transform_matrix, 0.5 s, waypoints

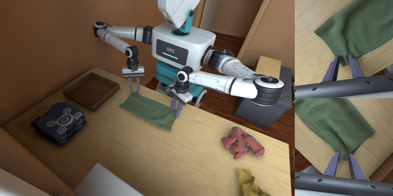R 318 -130 19, 17 17 -97, 72 -70 0, 32. L 291 161 19, 7 -2 -100, -27 -96 0, 32. Base. Camera 815 402 690, -54 -46 -71, -65 76 0
right matrix: 0.676 0.717 0.167 0.318 0.696 -0.697 0.174 -0.130 0.241 -0.001 -0.970 0.019; gripper: 0.032
left matrix: 0.960 -0.270 0.067 0.291 -0.269 -0.963 -0.023 0.161 0.071 0.004 -0.997 0.019; gripper: 0.032
base: 0.000 0.000 0.000

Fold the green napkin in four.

right matrix: 0.676 0.717 0.170 0.317 0.695 -0.697 0.175 -0.132 0.244 -0.001 -0.970 0.034
left matrix: 0.960 -0.273 0.066 0.289 -0.273 -0.962 -0.018 0.163 0.069 -0.001 -0.998 0.034
